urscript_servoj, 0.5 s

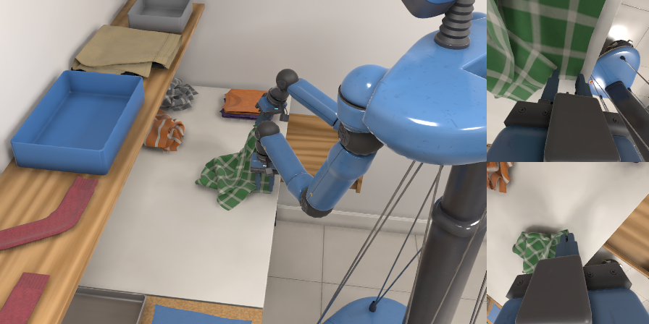R joints -14 33 77 3 -86 24, 690 -53 896, 39 14 -91, -12 -97 -20, 2. L joints -17 17 85 0 -103 -32, 521 81 784, 0 1 -100, -76 -65 0, 34. Torso joints 646. Base. Camera -553 1180 2083, 58 -54 -62, -67 -74 2
servoj([-0.2444, 0.5755, 1.3434, 0.0460, -1.4972, 0.4115]) # right
rq_move(249) # right
servoj([-0.2990, 0.3045, 1.4836, -0.0038, -1.7939, -0.5638]) # left
rq_move(162) # left
set_torso([0.646])
set_base([0.000, 0.000, 0.0000])

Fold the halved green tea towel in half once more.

servoj([-0.2442, 0.5783, 1.3371, 0.0460, -1.4949, 0.4125]) # right
rq_move(255) # right
servoj([-0.2964, 0.3017, 1.4470, -0.0028, -1.7529, -0.5664]) # left
set_base([0.000, 0.000, -0.0006])
